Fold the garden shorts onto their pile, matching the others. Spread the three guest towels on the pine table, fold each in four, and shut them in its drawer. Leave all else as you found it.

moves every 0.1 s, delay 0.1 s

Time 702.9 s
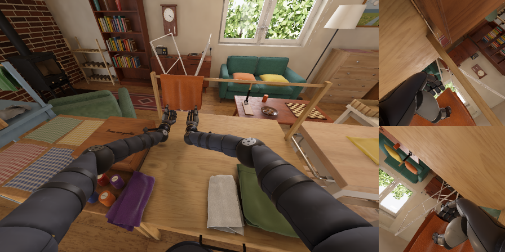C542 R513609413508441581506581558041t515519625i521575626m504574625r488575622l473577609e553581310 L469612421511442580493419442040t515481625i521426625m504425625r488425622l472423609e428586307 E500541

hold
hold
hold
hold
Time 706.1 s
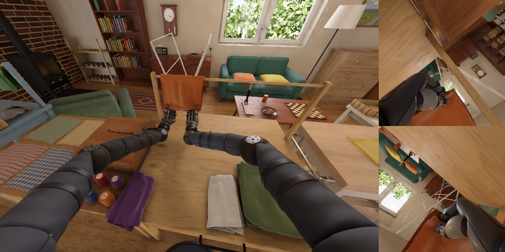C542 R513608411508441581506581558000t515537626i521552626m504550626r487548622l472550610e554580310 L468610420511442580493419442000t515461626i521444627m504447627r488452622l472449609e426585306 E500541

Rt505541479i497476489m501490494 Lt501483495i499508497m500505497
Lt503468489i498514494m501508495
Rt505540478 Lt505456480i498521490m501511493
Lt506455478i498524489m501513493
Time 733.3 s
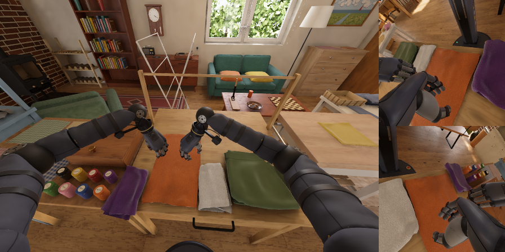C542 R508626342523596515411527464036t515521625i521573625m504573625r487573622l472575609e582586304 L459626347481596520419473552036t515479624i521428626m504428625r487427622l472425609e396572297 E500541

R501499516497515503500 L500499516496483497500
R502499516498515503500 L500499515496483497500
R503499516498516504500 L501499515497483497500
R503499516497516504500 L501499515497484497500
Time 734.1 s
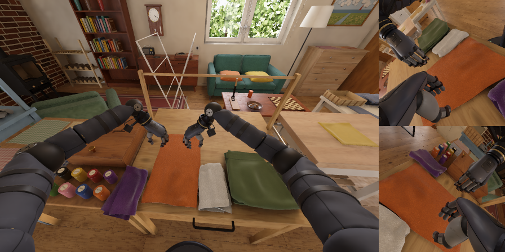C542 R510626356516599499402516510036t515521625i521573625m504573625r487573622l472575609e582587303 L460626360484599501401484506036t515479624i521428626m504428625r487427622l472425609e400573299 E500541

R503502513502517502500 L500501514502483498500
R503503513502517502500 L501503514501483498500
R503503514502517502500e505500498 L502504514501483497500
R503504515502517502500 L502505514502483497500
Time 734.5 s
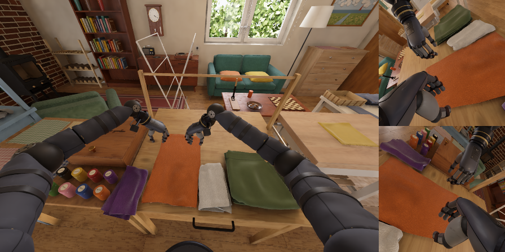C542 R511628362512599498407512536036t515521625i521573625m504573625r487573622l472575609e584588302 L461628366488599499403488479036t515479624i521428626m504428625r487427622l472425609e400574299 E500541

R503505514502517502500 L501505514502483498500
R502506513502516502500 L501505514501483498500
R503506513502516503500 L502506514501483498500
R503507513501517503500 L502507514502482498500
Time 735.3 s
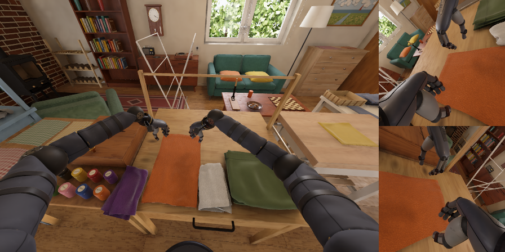C542 R513634374504600498437504578036t515521625i521573625m504573625r487573622l472575609e583592300 L462634379496600498427496432036t515479624i521428626m504428625r487427622l472425609e402577299 E500541

R503508514502517502500 L502508515502483498500e505500503
R502509514502517502500 L501508515502482498500e506502503
R502509514502516502500 L502509515501483497500
R502510514501516501500 L501509515501484498500
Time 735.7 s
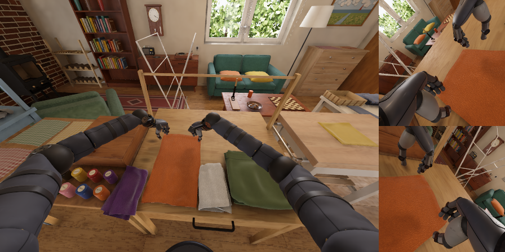C542 R514637381500600500459500591036t515521625i521573625m504573625r487573622l472575609e579595300 L463637386500600500447500415036t515479624i521428626m504428625r487427622l472425609e405578301 E500541

R502510514501516500500 L501510516501486499500
R502512515502516500500 L502512516501487500500
R502514515502516500500 L502514516502487500500
R501515515501516500500 L501515516502487500500
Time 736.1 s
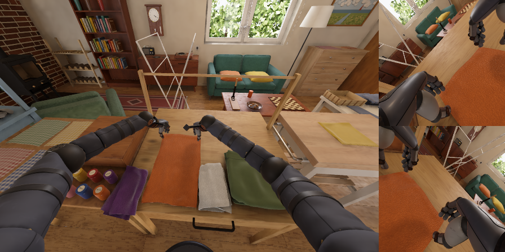C542 R515643387500600501483499598036t515521625i521573625m504573625r487573622l472575609e572596301 L464642393501600501466502406036t515479624i521428626m504428625r487427622l472425609e412580303 E500541

R500514515501516500500 L501515516501488500500
R500512513501513500500 L501512513501490500500
R501509509501509500500 L501508509501493500500
R501504504501505500500 L500504505501496500500
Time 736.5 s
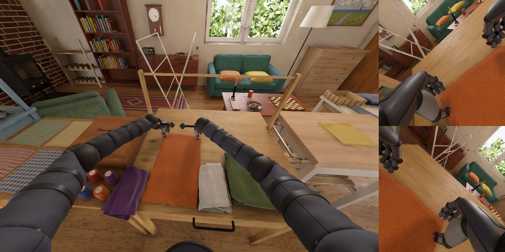C542 R515648393500600502502498600036t515521625i521573625m504573625r487573622l472575609e564596302 L464648399501600502481503402036t515479624i521428626m504428625r487427622l472425609e420583305 E500541

L500501501
hold
hold
R501504500 L498504500
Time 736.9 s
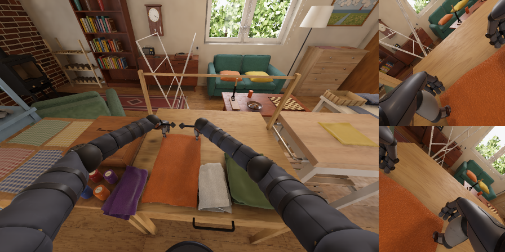C542 R515648393500600503504497600036t515521625i521573625m504573625r487573622l472575609e563596302 L464648399501600503482503402036t515479624i521428626m504428625r487427622l472425609e420583306 E500541

R501508500 L497508501
R501509500 L498509501
R500508500 L499508501
R500507500 L499507500
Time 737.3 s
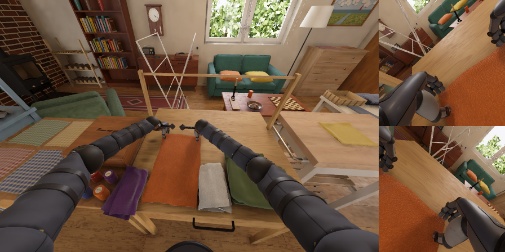C542 R516652393500600503504497600036t515521625i521573625m504573625r487573622l472575609e562597302 L463652399501600503482503402036t515479624i521428626m504428625r487427622l472425609e421585305 E500541

R500507499 L499507500
R500506499 L500506500
R500506500 L501506500
hold
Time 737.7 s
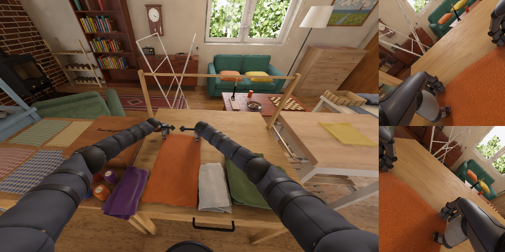C541 R516654394500600503504497600036t515522625i521573625m504573625r487573622l472575609e561598302 L463654400501600503482503402036t515479624i521428626m504428625r487427622l472425609e423586306 E500541

R500505500 L500505500
Rt500499500
hold
Ri501499500
hold
Rt500503500i500496500m500496500r500495500l500495500 Lt501496500i500505500m500504500r500505500l500505500
Rt500504500i500495500m500495500 Lt501495500i500506500l500506500
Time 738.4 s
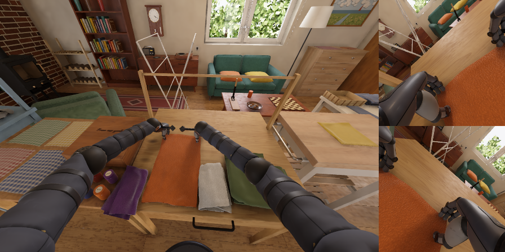C541 R516654394500600503504497600035t514522624i521571625m504572625r487572622l472574609e561598302 L463654400501600503482503402035t514479624i521428626m504428625r487428622l472426609e423586306 E500541

Ri500495500m500495500r500495500l500495500 Lm500504500r500506500l500506500
Rt501505500i500495500m500495500r500495500l500495500 Lt500495500i500506500m500505500r500506500l500505500
Rt501505500i500495500m500495500r500495500l500495500 Lt500495500i500506500r500506500l500505500
Rt501505500i500495500m500495500r500495500l500495500 Lt500495500i500506500m500505500r500506500l500504500
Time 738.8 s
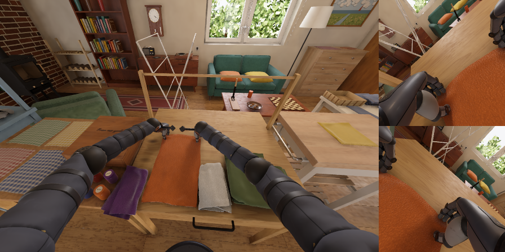C541 R515654394500600503504497600026t514525624i521565626m504565625r487565622l472567609e561598302 L463654400501600503482503402025t514475625i521436626m504434625r487436622l472433609e423586306 E500541

Rt501505500i500494500m500495500r500494500l500495500 Lt501494500i500506500m500505501r500506500l500505500
Rt500506500i500494500m500495500r500494500l500495500 Lt501494500i500506500r500506500l500504500
Rt500506500i500494500m500495500r500494500l500495500 Lt501493500i500507500m500505500r500506500l500504500
Rt500506500i500494500m500495500r500494500l500495500 Lt500493499i500507499m500506499r500506500l500504500
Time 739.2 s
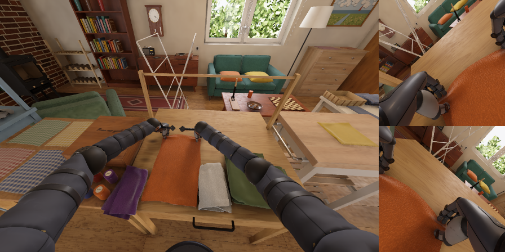C541 R515654394500600503504497600015t515529625i521559626m504559625r487558622l472561609e561598302 L463654400501600503482503402015t515471625i521442626m504439626r487443622l472439609e423586306 E500541

Rt500507500i500494500m500495500r500494500l500495500 Lt500493499i500507499m500506499r500506500l500504500
Rt501507499i500493499m500495500r500494500l500495500 Lt500493499i500507499m500505500r500506500l500504500
Rt501508499i500493499m500495500r500494500l500495500 Lm500505500r500506500l500504500
Rt501507500i500494499m500495500r500494500l500495500 L499505500t500494500i500506499m500505500l500504500
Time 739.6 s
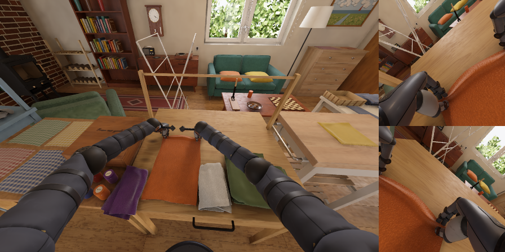C541 R515654394500600503504497600005t515533625i521552626m504554626r487551622l472555609e561598302 L463654400501600503482504402004t515467625i521448626m504446626r487451622l472444609e423586306 E500541

Rt500502500i500494499m500495500l500495500 Lt500499500m500506500l500504500
Rm500494499l500496500 Lm500506500l500504500
Rt501513497i499494498m500496498 Lt501489497i499506498m501502499l500505500
Rt503527490i498488495m500494496 Lt502475491i498512495m501505496
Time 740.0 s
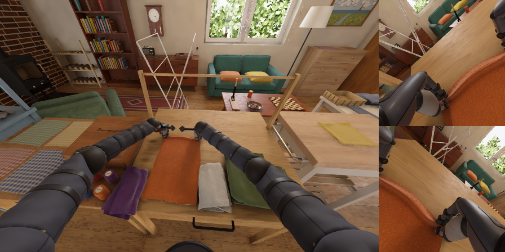C541 R515654394500600503504497600003t515533626i522550626m504551626r487547622l472549609e561598302 L463654400501600504482504402002t515468625i521451625m503450626r487453622l472449609e423586306 E500541

Rt505539482i497481491m501491494 Lt504462483i498518491m501508494
Rt505542479i497478490m501489494 Lt505460480i498522489m501510494
Rm501488494 Li499522489
hold
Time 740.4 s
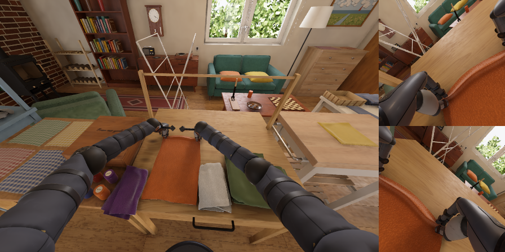C541 R515654394500600503504497600001t514535625i521549625m504553626r487547622l472549609e561598302 L463654400501600503482504402000t515464625i521449626m504449625r487453622l472451609e423586306 E500541

hold
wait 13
R501501498e505499501 L500500498
R501495495 L500494495500500500500
R500487491501500500500 L499487491501500500500e481492496
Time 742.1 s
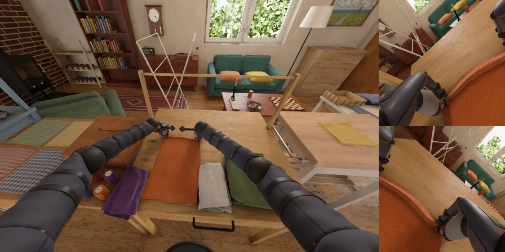C542 R515653392500600503504497600001t514535625i521549625m503553626r487547622l472549609e563597301 L463653398501600503482503402000t515464625i522449626m505448626r487453622l472451609e420585305 E500541

R500480485502500500500 L498480485502500500500
R499477481502500500500 L498477481502500500500
R498479480502500500500 L498479479502500500500
R497481479502500500500 L497481478502500499500
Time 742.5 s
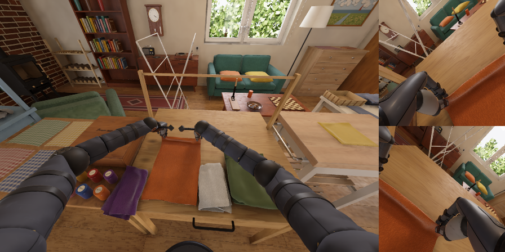C542 R515644385500600506504494600001t514535625i521549625m503553626r487547622l472549609e571599299 L462644391501600507482507402000t515464625i522449626m505448626r487453622l472451609e409582302 E500541

R497483476502500500500 L497483476502500499500
R497481471503500500500 L497482472502500499500
R497480467503500499500 L497480467503500499500
R496482464503500499500e515504493 L496481464503500500500e473493481
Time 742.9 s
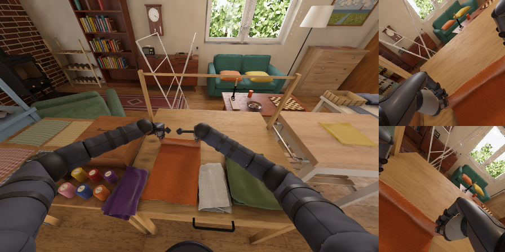C542 R513636372501599511504489599001t514535625i521550625m503553626r487547622l472549609e578602295 L461636379502599511483511402000t515464625i522449626m505448626r487453622l472451609e397581294 E500541

R495484462503500500500e514504493 L496484462503500500500e474493480
R496488462503500500500 L496487461503501499500e476495479
R496491462503500500500 L496491461503501499500
R495495462503500500500 L496496462503500499500
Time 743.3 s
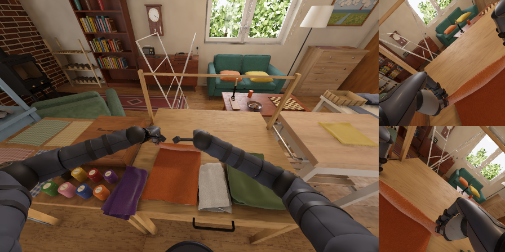C542 R511629356500599517504483599001t514535625i521550625m503553626r487547622l472549609e583605291 L459629362503599517482517403000t515464625i522449626m505448626r487453622l472451609e386578285 E500541

R495500462503500499500 L496500463503500499500
R496505463504500499500 L495505463503500500500
R496507462504500500500e504511487 L495508462504500500500
R495509462504500500500e503511487 L496510461504500499500
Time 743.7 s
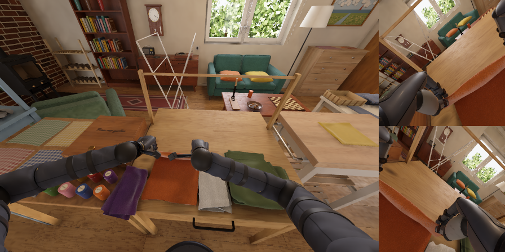C542 R510630341501598522504478597001t514535625i521550625m503553626r487547622l472549609e584609287 L457630348504598522483522404000t515464625i522449626m505448626r487453622l472451609e380579277 E500541

R495511463504500500500e501512485 L496511462504500499500
R496513465504500500500e500513485 L496513465504500499500
R496513468504500499500e500512486 L496513468504500499500
R497513472503500499500e499510487 L497513472503500500500
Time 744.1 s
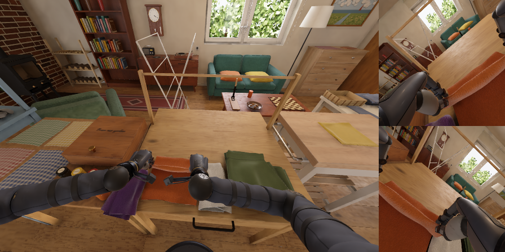C542 R507636324501596529504471596001t514536625i521550625m503553627r487547622l472549609e585616279 L455636330506596529483530406000t515464624i522449626m505448626r487453622l472451609e374582263 E500541

R497512475503500500500 L497512475503500500500
R498512478 L498512478
R498512480502500500500 L498512480502500500500
R498513482502500500500 L498513482502500500500
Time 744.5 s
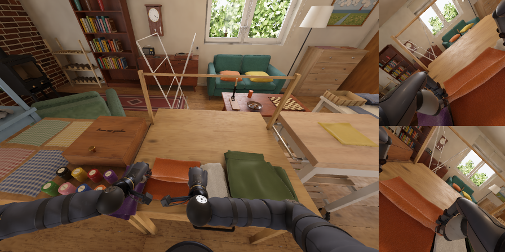C542 R506641314501594533504467594001t514536625i521550626m503553627r487547622l472549609e584620274 L454641320506594533483533407000t515464624i522449626m505448626r487453622l472451609e372583257 E500541

R498513483502500500500 L498513483502500499500
R499513485502500500500 L499513485502500499500
R499513488502500500500e501504494 L499514487502500500500
R500511491502500499500e501502497 L500512491502500500500
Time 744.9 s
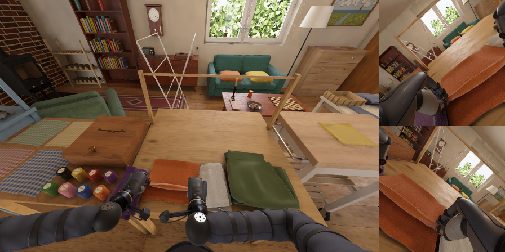C542 R505647308501593536504464593001t514536625i521550626m503553627r487547622l472549609e584622269 L453647314506593536484536408000t515463624i522449626m505448626r487453622l472451609e372585253 E500541

R500508495 L500508495
R500505498 L500504498
R500502499
hold
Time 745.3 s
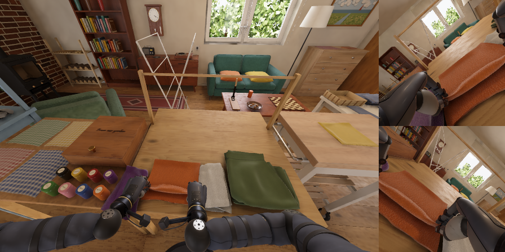C542 R505649306502593537504463593001t514536625i521550626m503553627r487547622l472549609e584623268 L453649312506593537484537409000t515463624i522449626m505448626r487453622l472451609e372586252 E500541

hold
Rt505539480r500501500 Lt504463481i497522489m500511494
Rt503526489i499492497m501497497r499509501l497508502 Lt503476490i498510496m500501498r499491501l497492502
Rt501496499i500514502m501512500r499522502l497521503 Lt500504499i500487501m500482501r498477502l497480503
Rt501477499i500529500m501529499r498536501l500533500 Lt500525501i500471500m501469501r499464501l500467501
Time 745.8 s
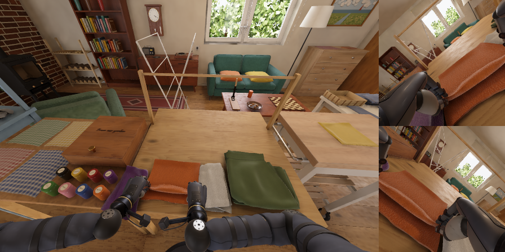C542 R505649306502593537504463593003t515537625i521553627m504556626r486556623l470557611e584623268 L453649312506593537484537409002t515462624i521446627m504444626r486444623l469443611e372586252 E500541

Rt500471499i500530498m500528499r501524499 Lt500531501i500469499m500473500r501476499
Ri500522498m500518499r502511498 Lt500525500i500478498r502489498
Rt500490500m500507499r502506498l502507498 Lt500509499r502495498l502493498
Li500499499
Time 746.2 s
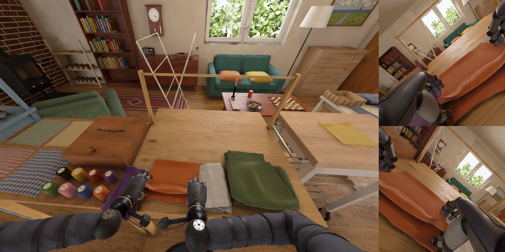C542 R505649306502593537504463593058t515510624i521583625m504583625r488580622l472584610e584623268 L453649312506593537484537409059t515490624i521416625m504417626r487420622l472417610e372586252 E500541

hold
Rt500501500r500501500l500501500
Li500500501
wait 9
R500499500
R500498500499499501500 L500498500499501500500
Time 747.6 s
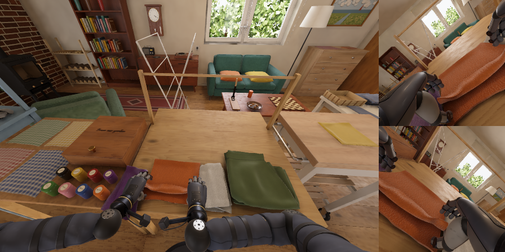C542 R505649306502593537504463593058t515510624i521583625m504584625r488584622l473586609e584623268 L453649312506593537484537409058t515490624i521417626m504417626r488417622l472414609e372586252 E500541

R499496501497499501500 L501496501497501500500
R499495501496500500500 L501495501496500501500
R499495501496499500500 L501495501496501501500
R500495501496495499500 L501494501496505501500
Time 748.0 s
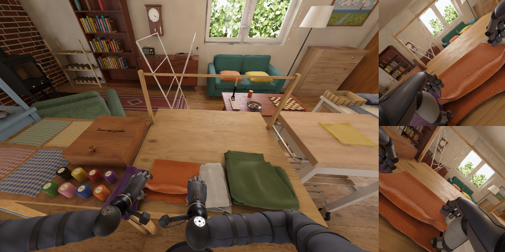C542 R505648306501594533503466594058t515510624i521583625m504584625r488584622l473586609e584622269 L453648312506594533483534407058t515490624i521417626m504417626r488417622l472414609e371585253 E500541

R500494502495491499500 L500494502495509502500e494483504
R499493503494487499500 L500493503494512503500
R499492505494485499500 L501492504494514503500
R500492506494485499500 L502492505494515502500
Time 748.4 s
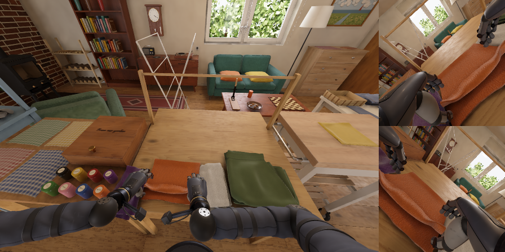C542 R505645307498597525487475596058t515510624i521583625m504584625r488584622l473586609e590617273 L453645313507597524468525409058t515490624i521417626m504417626r488417622l472414609e369577254 E500541

R499492506494485498500e516481515 L502492506494515502500
R499492507494484498500 L502493506495515503500
R499494508494484499500 L502494506495515503500
R498496507494485499500 L502496506495515502500
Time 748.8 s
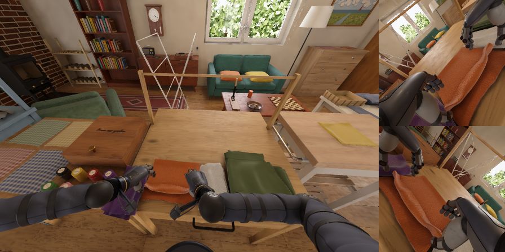C542 R504642310496599515464484592058t515510624i521583625m504584625r488584622l473586609e596609279 L454642315507599514447516417058t515490624i521417626m504417626r488417622l472414609e368571257 E500541

R498498506495485499500 L503497506495516502500
R498499506497484499500 L503499506497516502500
R498499506498484499500 L504500505499516502500
R498501506499484499500 L504501505499517502500
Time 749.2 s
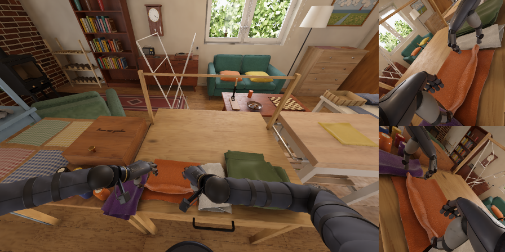C542 R503641312495600508443491582058t515510624i521583625m504584625r488584622l473586609e601602283 L455641318506600507428509431058t515490624i521417626m504417626r488417622l472414609e369568262 E500541

R497502506499484499500 L503502505499517502500
R497502507499484498500 L504502506499517501500
R497503506499483498500e503482512 L504503506499517501500
R497504506498484499500 L505504506499517502500e508494519
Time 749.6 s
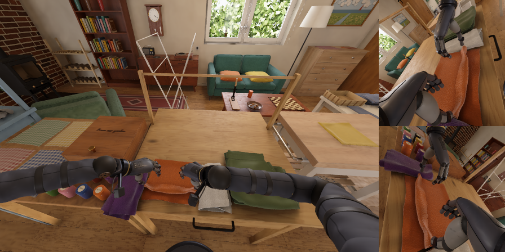C542 R502642315496600505424494565058t515510624i521583625m504584625r488584622l473586609e603596287 L457642320505600504413507452058t515490624i521417626m504417626r488417622l472414609e372565269 E500541

R496504507498484499500 L505504506499516502500e509496519
R496505507499484499500 L506505506499516502500
R496506507499484499500 L506506506499517502500
R495507507499484499500 L506507506499517501500
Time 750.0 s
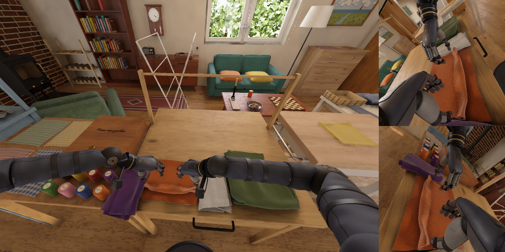C542 R500644318497600502410497544058t515510624i521583625m504584625r488584622l473586609e602589292 L459644323503600502403503475058t515490624i521417626m504417626r488417622l472414609e376565277 E500541

R496507507499485499500 L506507506499516501500
R498504504499491499500 L504505503500510501500
R499501501500497500500
R500500499
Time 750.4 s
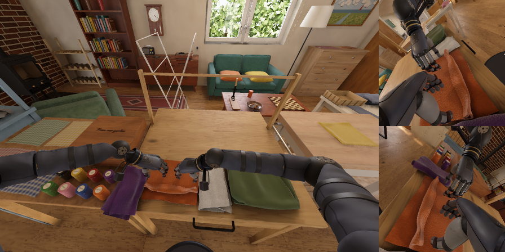C542 R499646320499600500404499528058t515510624i521583625m504584625r488584622l473586609e599587294 L461646324502600500400502494058t515490624i521417626m504417626r488417622l472414609e380567281 E500541

hold
hold
R500503500 L500503501
R500507500 L500506500
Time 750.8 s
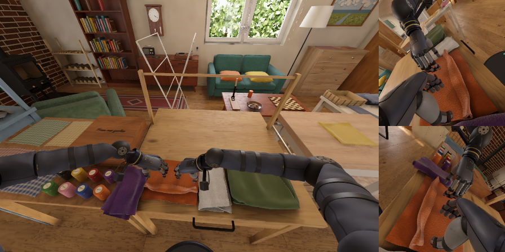C542 R499646320498600501404498528058t515510624i521583625m504584625r488584622l473586609e600587295 L461646325502600500400502493058t515490624i521417626m504417626r488417622l472414609e380567281 E500541

R500510499 L500509499
R500512498 L500511499
R500511498 L500511498
R500508498 L500508497
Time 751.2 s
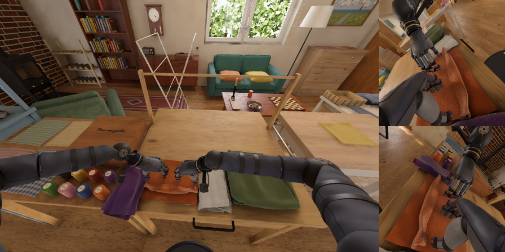C542 R499650320498600501404498528058t515510624i521583625m504584625r488584622l473586609e599589294 L461650324502600500400502493058t515490624i521417626m504417626r488417622l472414609e380569281 E500541

R500504497 L500504496
R500502495 L500502495
R500501492 L499500492
R499500490 L499500490e497496497
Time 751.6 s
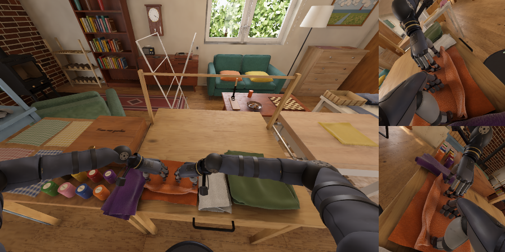C542 R499652318498600501404498528058t515510624i521583625m504584625r488584622l473586609e599591293 L461652322502600501400502493058t515490624i521417626m504417626r488417622l472414609e380570280 E500541

R499500488m500499500 L499500488
R499500487 L499500487
R499500487 L499500487
R499500487 L499500487t501499500
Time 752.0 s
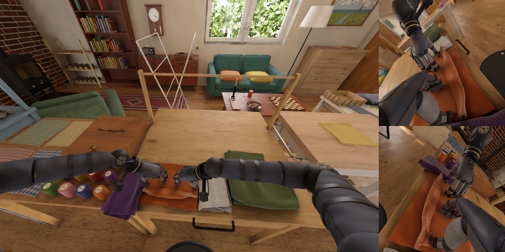C542 R498652313498600501404498528058t515510624i521583625m504584625r488584622l473586609e600592291 L461652317502600501400502493058t515490624i521417626m504417626r488417622l472414609e378569278 E500541

R499500488t501500500 L499499488
R499499489 L499498489
R500497489 L499497490
R500496489 L499496490
